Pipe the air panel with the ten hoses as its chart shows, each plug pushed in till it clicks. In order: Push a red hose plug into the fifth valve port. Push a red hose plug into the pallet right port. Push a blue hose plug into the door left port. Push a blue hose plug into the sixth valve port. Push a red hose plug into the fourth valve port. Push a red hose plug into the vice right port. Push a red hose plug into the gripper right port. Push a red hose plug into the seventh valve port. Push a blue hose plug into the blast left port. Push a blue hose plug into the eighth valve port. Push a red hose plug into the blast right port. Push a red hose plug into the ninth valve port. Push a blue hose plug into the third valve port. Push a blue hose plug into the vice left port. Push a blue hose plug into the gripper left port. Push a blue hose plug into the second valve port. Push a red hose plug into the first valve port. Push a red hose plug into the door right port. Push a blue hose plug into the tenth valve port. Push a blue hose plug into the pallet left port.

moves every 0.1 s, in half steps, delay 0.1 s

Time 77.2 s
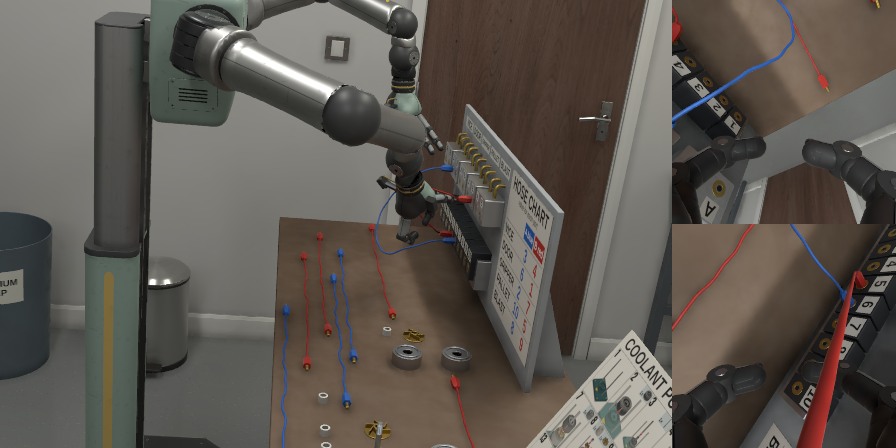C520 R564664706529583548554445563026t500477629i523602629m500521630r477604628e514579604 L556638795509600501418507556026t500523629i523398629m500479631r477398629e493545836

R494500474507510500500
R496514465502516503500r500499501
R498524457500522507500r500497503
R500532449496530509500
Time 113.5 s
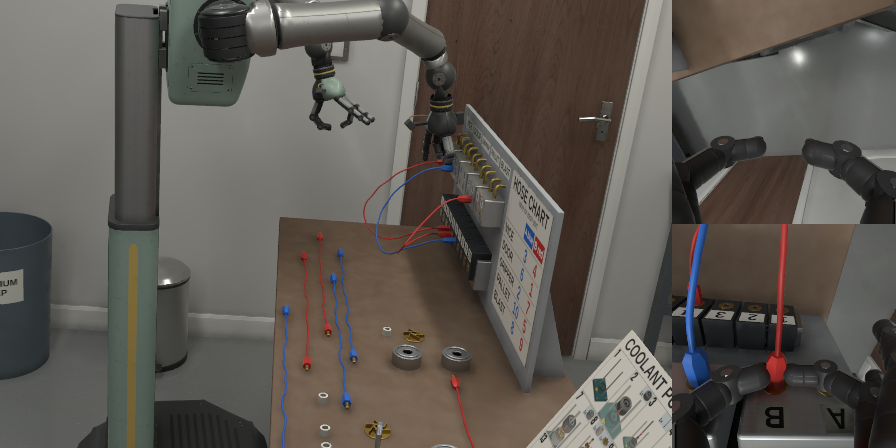C520 R584649796517598507477497597009t500481629i523577645m500507628r477578645e534553733 L514643844530595492410531529026t500523629i523399630m500479630r477400632e447558905

R520498509
R521498511
hold
hold
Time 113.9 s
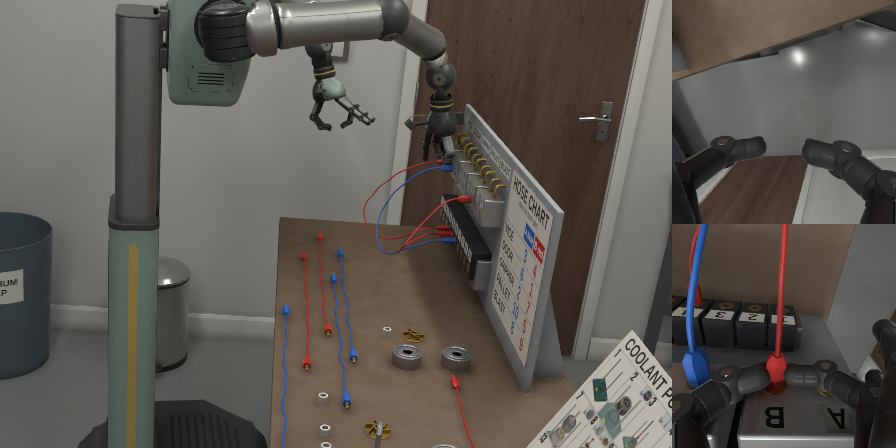C520 R584649796516598507477497597009t500481629i523577645m500507628r477578645e534553733 L514643845530595492410531529026t500523629i523399630m500479630r477400632e447558905

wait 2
R518498510
R515498510
R507498508
R499500505t500515492m500483489
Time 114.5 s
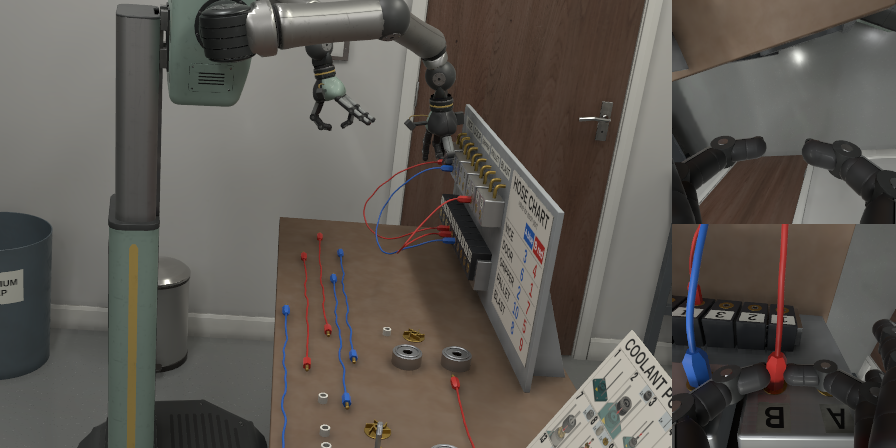C520 R584649796517598507477497597009t500481629i523577645m500507628r477578645e534552732 L514643845530595492409531529026t500523629i523399630m500479630r477400632e447558905

R495500503t500505498m500494497
R495500503t500499500m500499500
R495500503m500501500
R494496501t500499500
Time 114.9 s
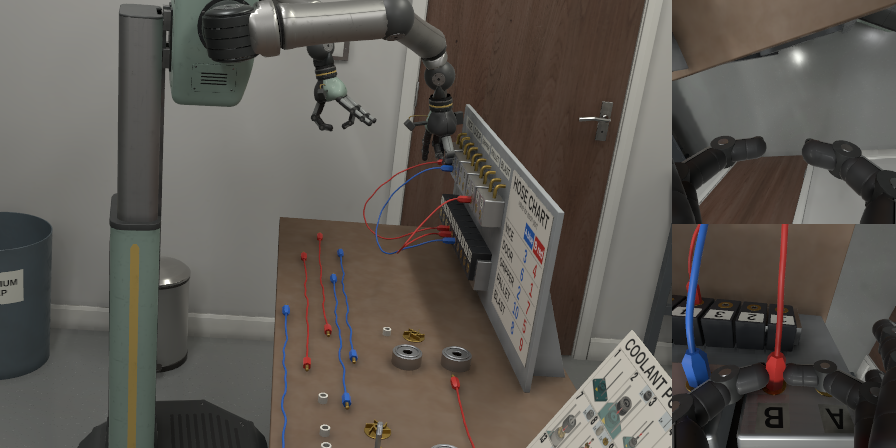C520 R584649797517598508476497597011t500479629i523577645m500507628r477578645e535551731 L515644845530595492409531529026t500523629i523399630m500479630r477400632e447558905

R491486501m500502500
R485472498t500499500m500502500
R466454494t500497499i500503499m500506501r500503499
R449444489500502500500t500496499i500514492m500511501r500513493
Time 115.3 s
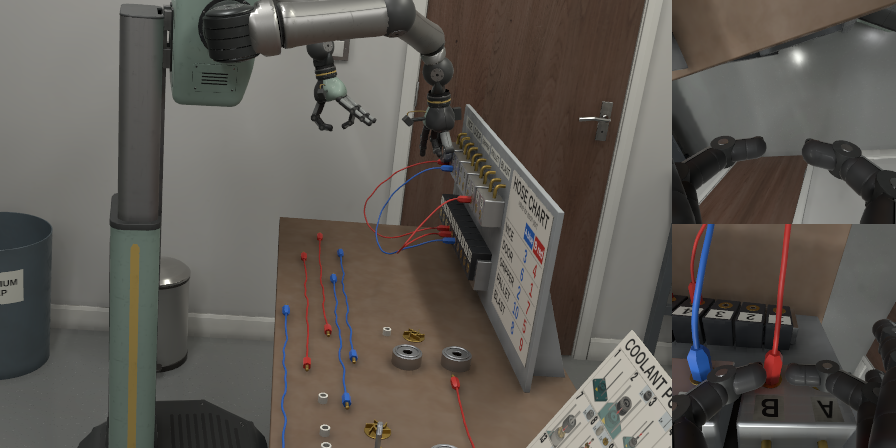C520 R580643797517598508475496597015t500477629i523578645m500510629r477578645e535547727 L515644845530595492409531529026t500523629i523399630m500479630r477400632e447558905

R434448474503508501500t500498500i500515491m500510502r500518489e500460458
R429462456505514501500t500501500i500514492m500507501r500517489e503464438
R441482424508528502500i500513491m500504501r500513491e510488411
R453500398512542504500t500502500i500510492r500508494e510508384
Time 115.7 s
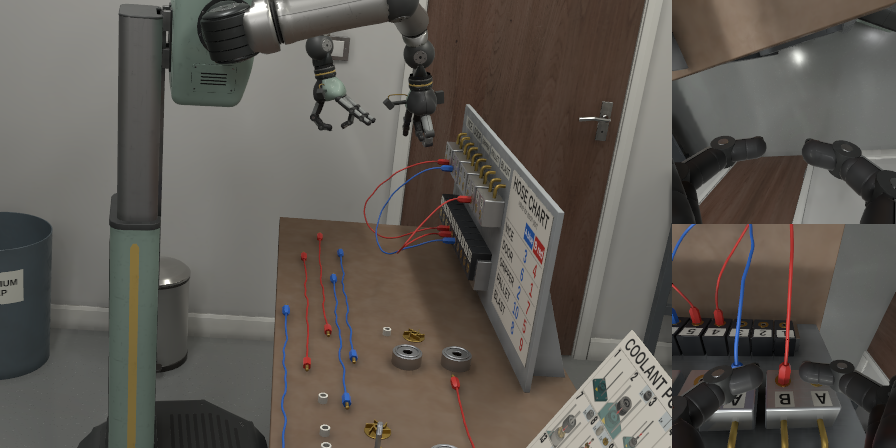C520 R566635788518598510487493599026t500476629i523596635m500520630r477598633e536540712 L514643845530595492410531529026t500523629i523399630m500479630r477400632e447558905

R460512382515550505500r500504496e503518372
R461516376516552504500i500503497e493524367
R461516379516552504500i500502498r500502498e481524371
R458516378515552505500r500502498e469524370
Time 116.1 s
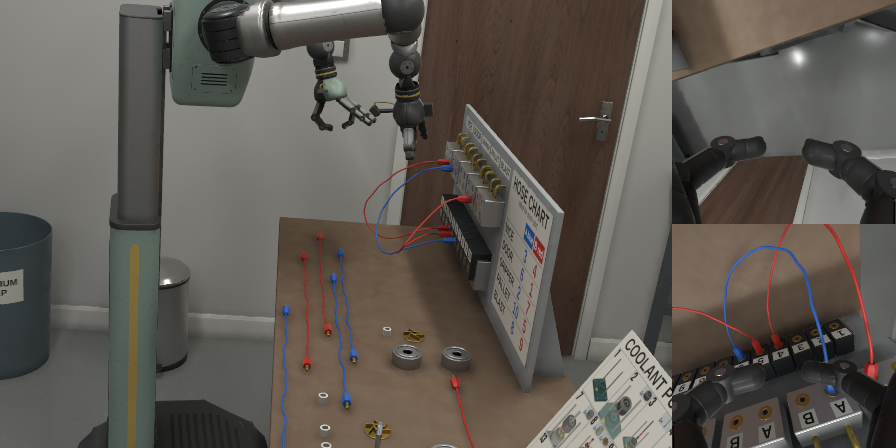C520 R558638761520597514526481595026t500477629i523598633m500521630r477599632e534544682 L515644845530595492409531529026t500523629i523399630m500479630r477400632e447558905

R461514379515552505500e456530372
R462516381515552505500i500502498e444530375
R464516384514550503500e433530379
R467514389514548503500r500503498e424530392
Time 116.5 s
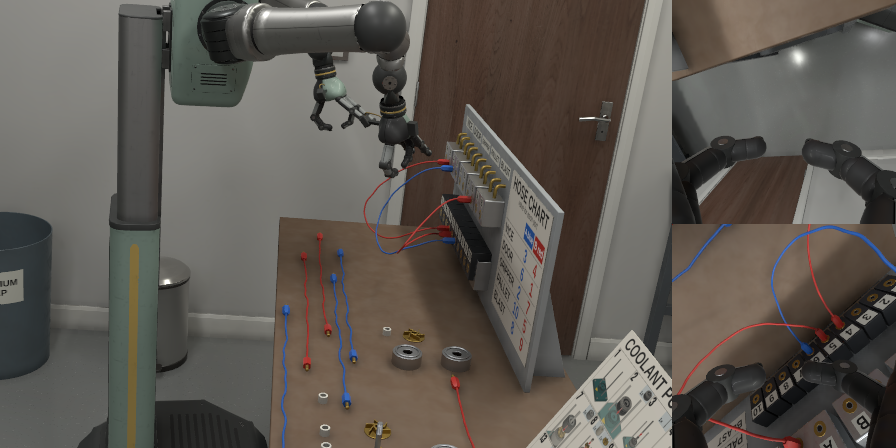C520 R550642735524596517561472574026t500477629i523597634m500521630r477598633e521551653 L515644845530595492409531529026t500523629i523399630m500479630r477400632e447558905

R472510414511538503500i500503498
R480506442508526502500r500504496
R488504472i500504497
R496502493500504500500i500505496
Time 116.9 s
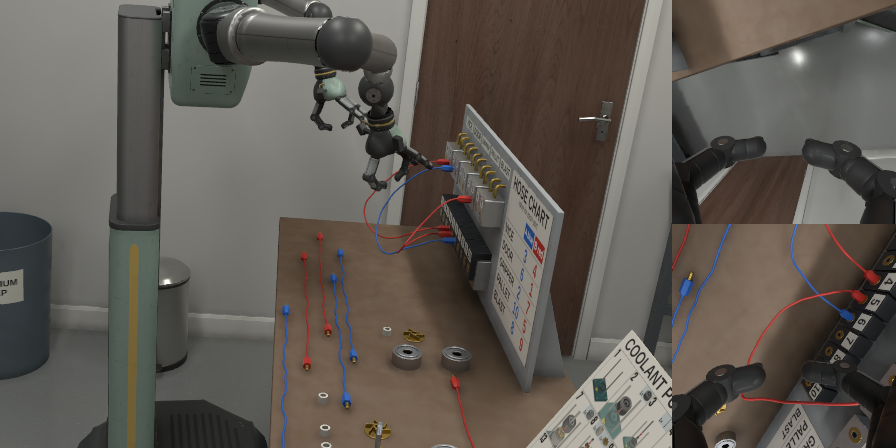C520 R546644721526595518575469558026t500477629i523599632m500521630r477601630e509555639 L515643844530595492409531529026t500523629i523399630m500479630r477400632e447558905

hold
hold
hold
hold
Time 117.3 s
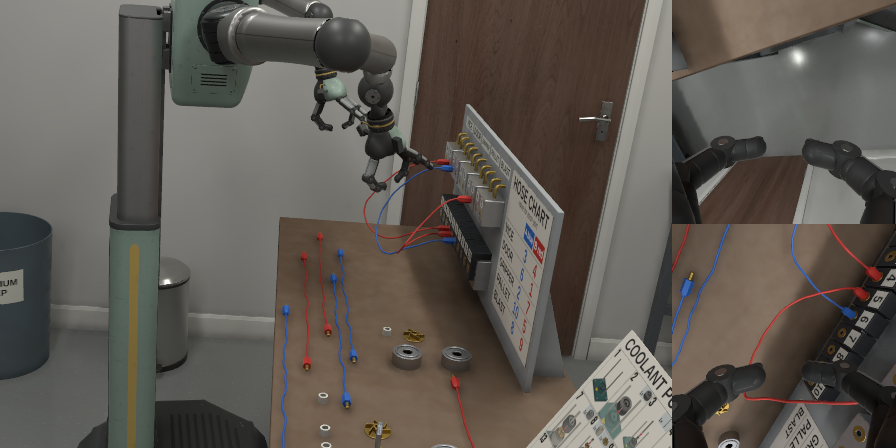C520 R546644721526595518576469558026t500477629i523602629m500521630r477602629e509555640 L515644845530595492409531529026t500523629i523399630m500479630r477400632e447558905

B498497498
B492488493
B484477486
B476467479
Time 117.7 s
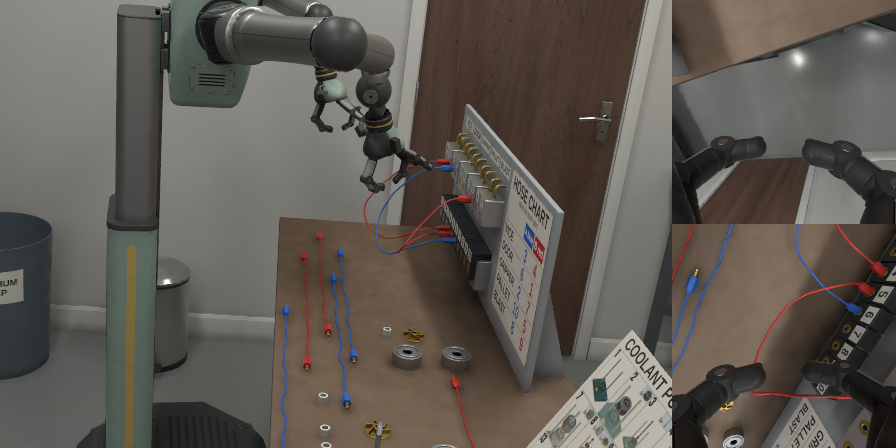C520 R544644715526595516577469556026t500477629i523603629m500521630r477602629e504555632 L515644839529595490410531531026t500523629i523399630m500479630r477400632e448558898

B470459474
B467454471
B467454471
B468456472
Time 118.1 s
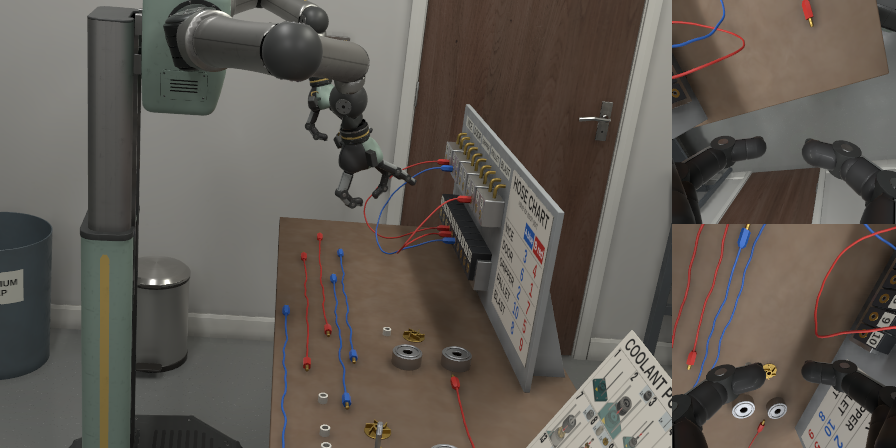C520 R528644680528595515581468549026t500477629i523603629m500521630r477602629e483555604 L510643806529595489413531539026t500523629i523399630m500479630r477400632e450558874

B473463476
B481473482
R501498509498500501500 B489484489
hold
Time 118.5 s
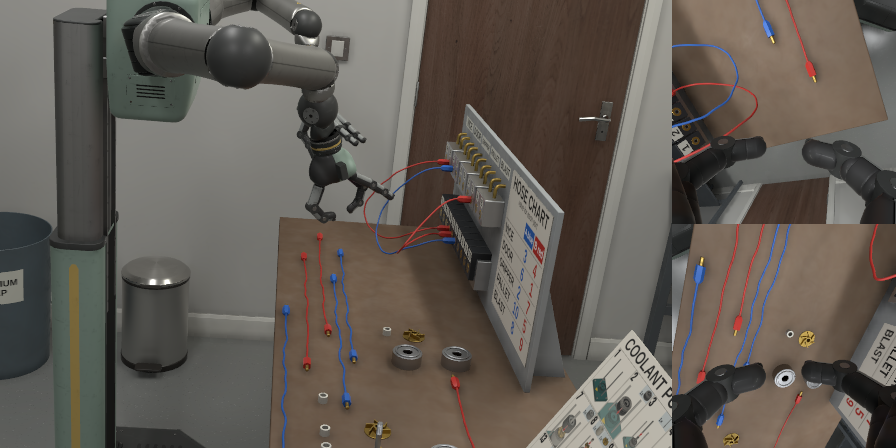C520 R517644660529595514584468544026t500477629i523603629m500521630r477602629e469555587 L507643787528595488415531544026t500523629i523399630m500479630r477400632e450558858

hold
hold
hold
hold
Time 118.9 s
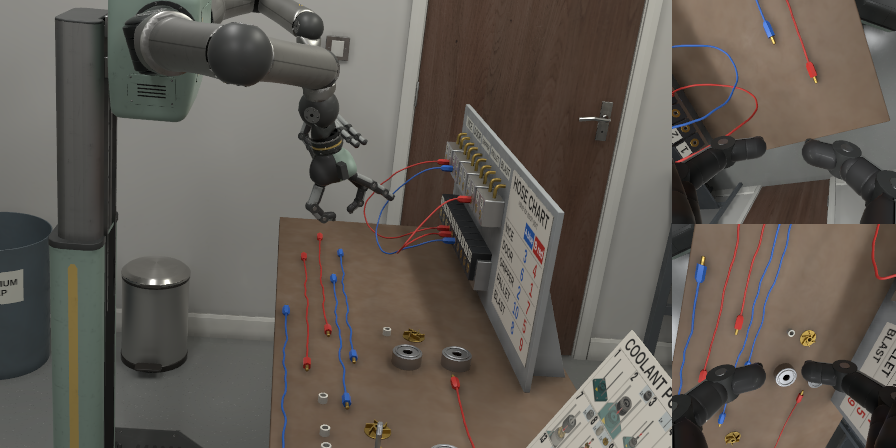C520 R519644662528595513584469545026t500477629i523603629m500521630r477602629e469555587 L508644789528595487415531543026t500523629i523399630m500479630r477400632e450558858

hold
hold
hold
hold
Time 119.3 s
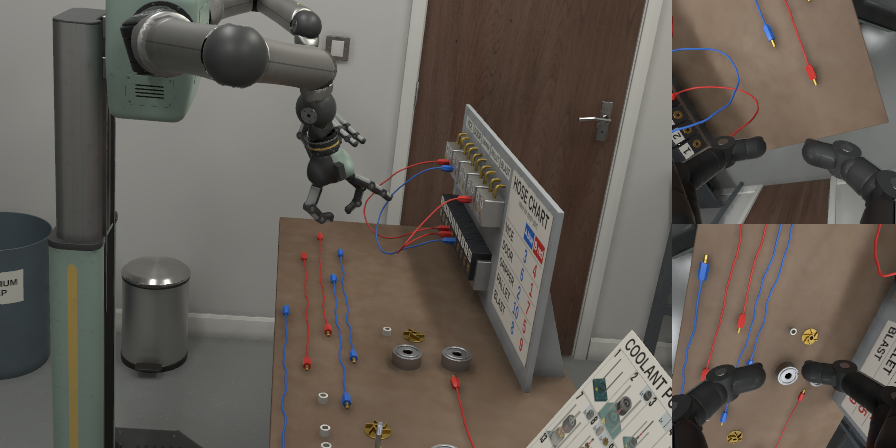C520 R518644660528595513584469545026t500477629i523603629m500521630r477602629e469555587 L507643788528595487415531544026t500523629i523399630m500479630r477400632e450558858

hold
R497508499499504503500 L497508499501496502500
R496522498499508505500 L496522498500490504500
R499556498497518511500 L500556496503480512500
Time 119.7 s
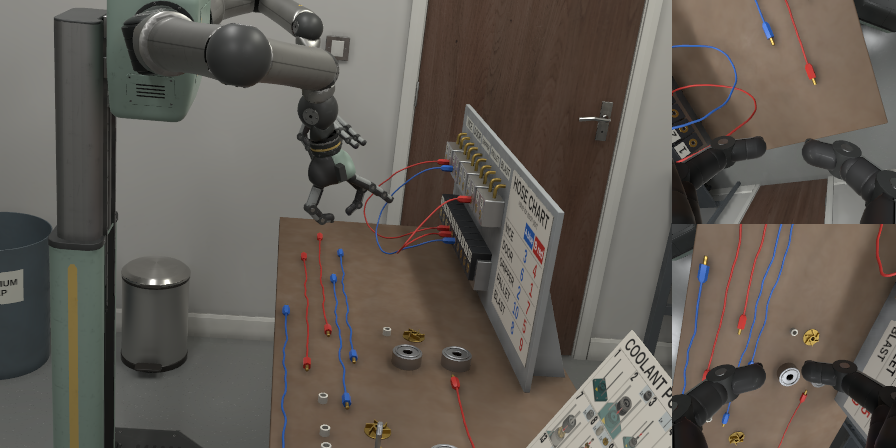C520 R518646661526596512586471542026t500477629i523603629m500521630r477602629e470556588 L507646788527596488413529541026t500523629i523399630m500479630r477400632e452559857

R501588497496530516500 L501588495504466519500
R502610496493536520500e566534549 L503610493506458522500e586534449
R501620497493540523500e569542557 L502620492507456524500e589540442
R499614494493536520500e553550550 L500614488505462520500
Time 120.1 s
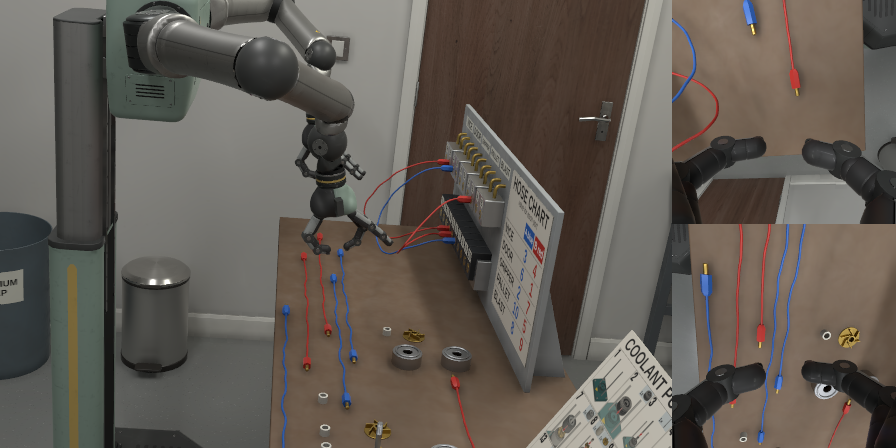C520 R518669660513599502597487519026t500477629i523603629m500521630r477602629e484563598 L508669787512599498402512514026t500523629i523399630m500479630r477400632e470566847

R493604488496528516500e534554538 L501600486505470516500
R489586481499518510500e515548521 L501582478503482510500
R488566477499508503500e502536508 L502562476
R492544479 L502540480499498498500
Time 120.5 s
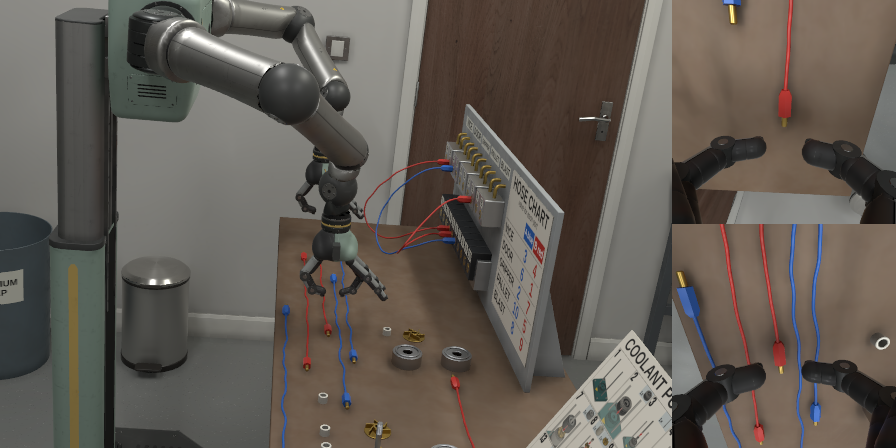C520 R517690656504600498600496504026t500477629i523603629m500521630r477602629e488573603 L509689783504600502400504499026t500523629i523399630m500479630r477400632e480576837

R495526487 L503522489
L500510496
R497502499
L498498501
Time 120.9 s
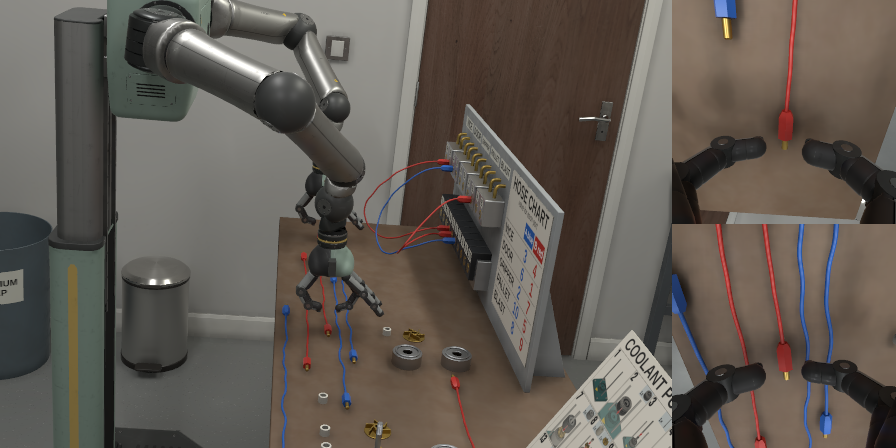C520 R516693654504600498600496505026t500477629i523603629m500521630r477602629e487575602 L510692781504600502400504499026t500523629i523399630m500479630r477400632e481578836

hold
hold
R499506498 L497506499500498500500
R501516497500498500500 L499516498
R501524495500496500500 L499526498500496500500
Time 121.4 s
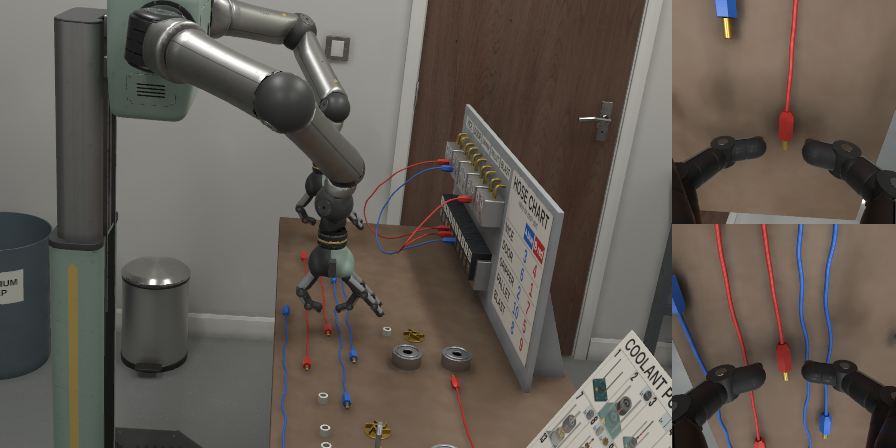C520 R516695654505600498600496505026t500477629i523603629m500521630r477602629e487576603 L509693781504600502400504498026t500523629i523399630m500479630r477400632e481579835

R500530493 L501530497500492500500
R499530494502498499500 L499528498
R498526497 L499526498
R497524499 L497524499
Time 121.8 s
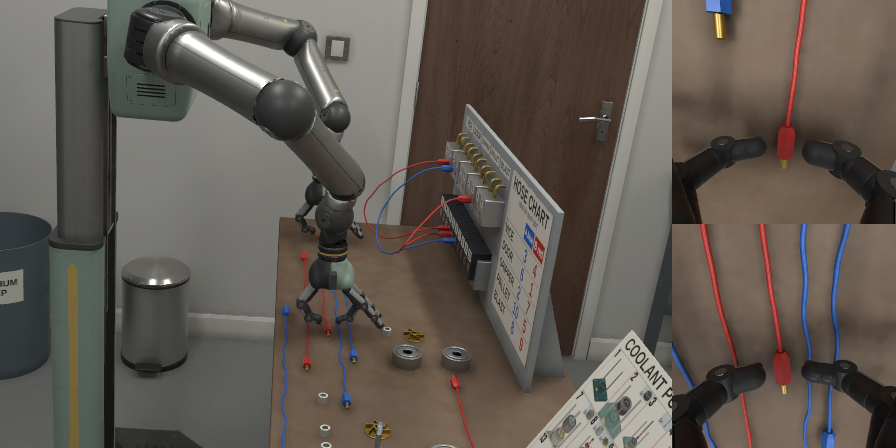C520 R517701653505600499600496507026t500477629i523603629m500521630r477602629e487580603 L510699781504600502400504494026t500523629i523399630m500479630r477400632e482584833

R498520501t500502500m500498500 L497520499500498500500t500498500m500502500r500497497
R498512501t500505500m500495500 L498512501t500495500m500505500
Rm500496501 Lt500496501
R497506499m500501501 Lm500505500
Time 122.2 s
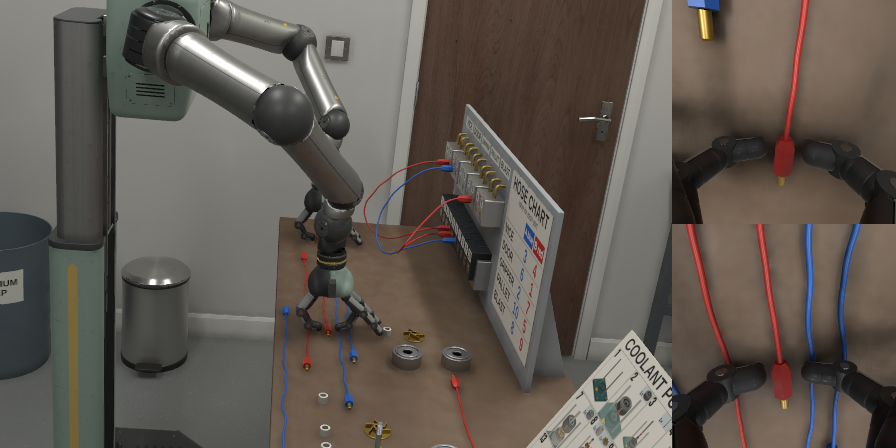C520 R517704653505600499600495507023t500479628i523603629m500520630r477602629e488581604 L510703780504600502400504493021t500520628i523399630m500482630r477401632e482585832

R497504499t500503501 Lt500498501m500505500
Rt500503501 Lt500498501m500505500
Lt500498501m500505500
Rt500503500 L498502501t500502501m500500501
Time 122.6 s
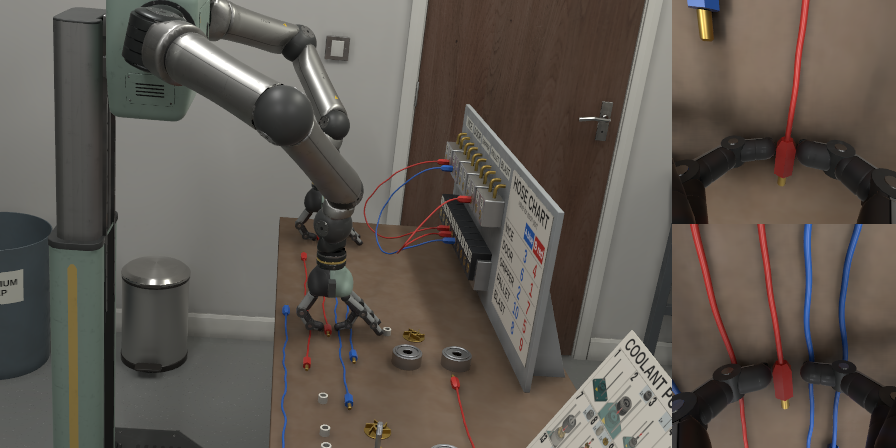C520 R517704653505600499600495507020t500482629i523603629m500520630r477602629e487581604 L510703780504600502400504493013t500518628i523399630m500487630r477401632e482585832

Rt500503500 Lt500496498i500501500m500509495r500498498
R500502500 Lt500489494i500503503m500519487r500501501
Rt500503500 L498504501t500484491i500506505m500524482r500504503
Li500506505m500522484r500506504
